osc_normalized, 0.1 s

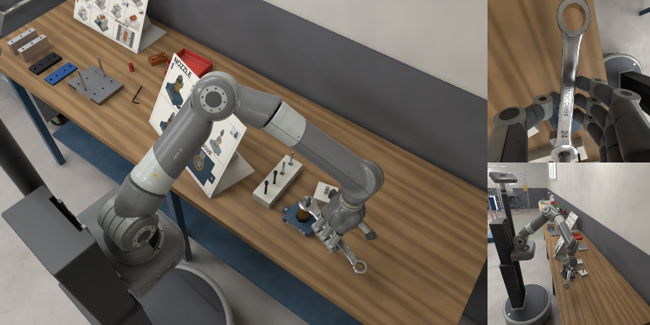R 463 -379 124, -7 2 -100, -96 26 7, 19, tips 0 -25 175, 30 17 178, 0 17 178, -30 16 178. Base. Camera -120 -546 1237, 43 39 -81, 68 -73 1

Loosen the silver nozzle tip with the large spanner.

[0.056, -0.008, 0.000, 0.003, -0.001, 0.106, 0.95, 0.000, 0.000, 0.000, 0.000, 0.000, 0.000, 0.000, 0.000, 0.000, 0.000, 0.000, 0.000, 0.000, 0.000, 0.000]
